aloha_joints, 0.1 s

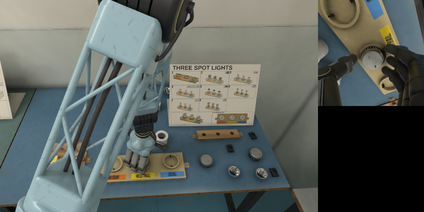R joints 42 37 19 133 -39 17 -135, 474 -186 44, -2 3 -100, -83 55 3, 67, tips 0 -43 176, 30 39 178, 0 47 178, -30 39 178. Torso joints 541. Base. Camera -16 -194 873, 69 -7 -72, -8 -100 2
[0.727, 0.647, 0.334, 2.317, -0.680, 0.297, -2.351, 0.44, 0.000, -0.043, 0.176, 0.030, 0.039, 0.178, 0.000, 0.047, 0.178, -0.030, 0.039, 0.178, 0.541, 0.000, 0.000, 0.000]

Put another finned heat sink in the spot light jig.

[0.727, 0.647, 0.334, 2.317, -0.680, 0.297, -2.351, 0.46, 0.000, -0.046, 0.176, 0.030, 0.044, 0.178, 0.000, 0.046, 0.178, -0.030, 0.043, 0.178, 0.541, 0.000, 0.000, 0.000]
